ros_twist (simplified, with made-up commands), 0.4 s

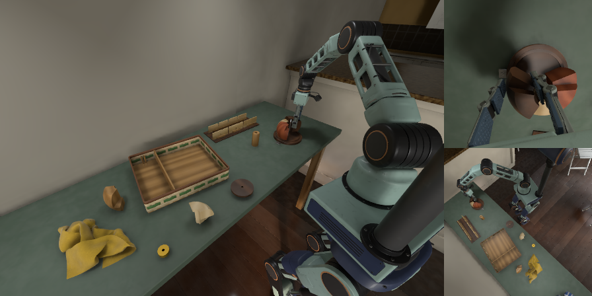R 576 -281 84, 0 0 -100, -53 85 0, 53. Base. Camera -120 544 643, 72 -36 -60, -46 -89 -1

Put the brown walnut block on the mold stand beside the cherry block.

twist: {linear: {x: 0.000, y: 0.007, z: -0.027}, angular: {x: 0.00, y: 0.00, z: 0.00}}
gripper: {position: 0.050}
cmd_vel: {linear: {x: 0.000, y: 0.000}, angular: {z: 0.000}}
